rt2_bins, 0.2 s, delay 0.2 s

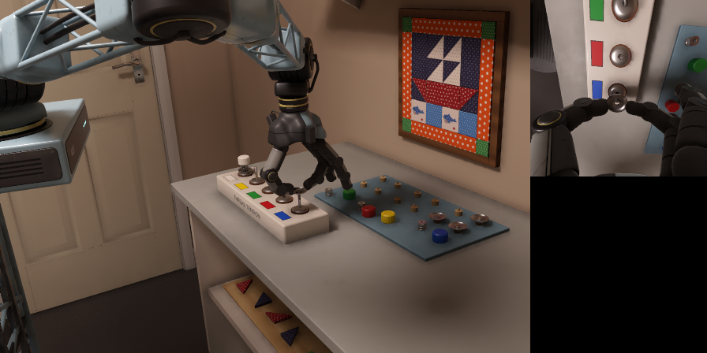R 603 18 94, 0 0 -100, 96 29 0, 25, tips 0 -28 158, 30 100 173, 0 21 160, -30 100 173. Base. Camera 351 -1066 541, 15 93 -35, 98 -19 -8

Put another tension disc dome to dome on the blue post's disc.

0 128 128 128 128 128 128 237 128 128 128 128 128 128 128 128 128 128 128 128 128 128 128
